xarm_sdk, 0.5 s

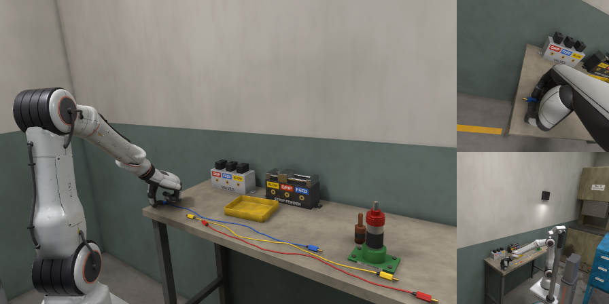R 560 239 857, 7 24 -97, 95 -31 -1, 4, tips 25 48 154, 26 85 156, 9 62 105, -14 57 94, -30 56 85. Base. Camera -213 -705 1355, 77 59 -24, 59 -80 -8
arm.set_servo_cartesian([559.8, 238.8, 857.0, -179.5, -14.6, 71.7])
arm.set_gripper_position(24)
arm.move_thumb(24.8, 48.2, 154.2)
arm.move_index(25.8, 84.8, 156.2)
arm.move_middle(8.7, 61.8, 105.5)
arm.move_ring(-14.1, 57.4, 93.7)
arm.move_little(-30.4, 55.7, 84.9)
base.move(0.0, 0.0, 0.0)

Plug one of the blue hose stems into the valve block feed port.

arm.set_servo_cartesian([560.2, 238.3, 858.2, -179.4, -14.5, 71.4])
arm.set_gripper_position(3)
arm.move_thumb(24.9, 51.2, 153.2)
arm.move_index(25.8, 79.3, 155.4)
arm.move_middle(8.7, 61.7, 103.9)
arm.move_ring(-14.1, 57.3, 92.6)
arm.move_little(-29.4, 55.7, 83.4)
base.move(-0.1, -0.1, 0.0)
